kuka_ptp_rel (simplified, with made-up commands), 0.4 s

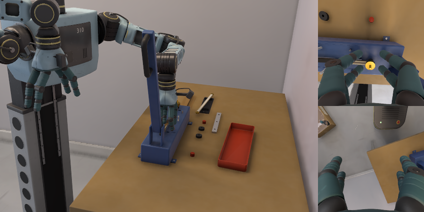R joints -3 120 23 132 -55 84 137, 329 -262 304, 0 0 -100, 0 100 0, 112, tips 19 -66 131, 19 66 131, -19 66 131, -19 -66 131. L joints 68 39 -76 108 -110 95 -1, 449 125 117, 6 3 -100, 39 -92 0, 32, tips 19 24 131, 19 -24 131, -19 -24 131, -19 24 131. Torso joints 710. Base. Camera 1034 -813 640, -51 77 -38, 82 57 3

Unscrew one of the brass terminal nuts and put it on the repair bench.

R: PTP_REL {A1 0.07, A2 -0.05, A3 -0.03, A4 0.05, A5 -0.01, A6 0.03, A7 0.02}
L: PTP_REL {A1 -0.86, A2 -0.01, A3 -0.72, A4 -0.35, A5 -0.81, A6 -1.14, A7 -1.14}
L: GRIP(32.4)
